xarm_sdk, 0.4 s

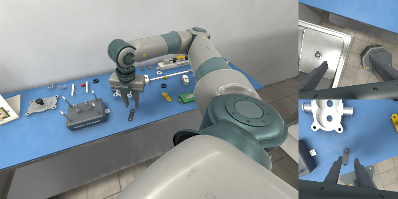R 417 -239 78, 0 -1 -100, -81 -59 1, 37. L 451 476 306, 0 0 -100, 0 -100 0, 128. Base. Head -44 49. Camera 110 -52 527, 46 -45 -76, -70 -72 0
right.set_servo_cartesian([417.0, -239.4, 77.6, 179.6, -0.5, -53.8])
right.set_gripper_position(244)
left.set_servo_cartesian([451.2, 475.7, 306.1, 179.9, 0.1, 0.1])
left.set_gripper_position(850)
base.move(0.0, 0.0, 0.0)
head.move(-44.3, 49.4)

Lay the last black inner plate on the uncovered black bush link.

right.set_servo_cartesian([419.4, -224.7, 62.1, 179.9, 0.2, -52.1])
left.set_servo_cartesian([450.7, 475.0, 306.6, 180.0, 0.1, 0.1])
base.move(0.3, 0.0, 0.0)
head.move(-44.1, 49.4)
